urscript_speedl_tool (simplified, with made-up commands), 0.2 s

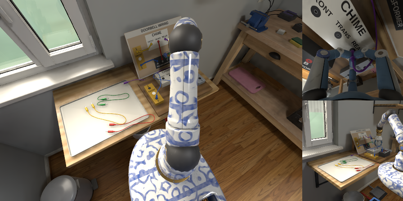R 175 620 641, 2 100 2, 62 -3 78, 7, tips 0 -11 131, 10 6 132, -9 6 131. Base. Camera 1539, 0 84 55, 100 0 0

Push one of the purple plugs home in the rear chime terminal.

speedl(in_tool([0.001, -0.002, 0.024, 0.00, 0.00, 0.00]), a=5)
rq_move(239)
set_thumb([0.000, 0.000, 0.008])
set_index([-0.002, -0.004, 0.007])
set_middle([-0.001, 0.000, 0.006])
set_base([0.000, 0.000, 0.00])
